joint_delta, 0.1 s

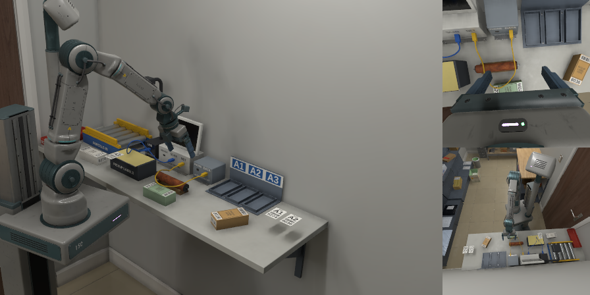R joints -71 7 -8 122 2 28 -13, 271 416 192, 18 35 -92, 96 -28 8, 110. Torso joints 546. Base. Camera 1111 -1074 913, -38 84 -38, 90 43 5

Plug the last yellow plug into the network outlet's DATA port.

done
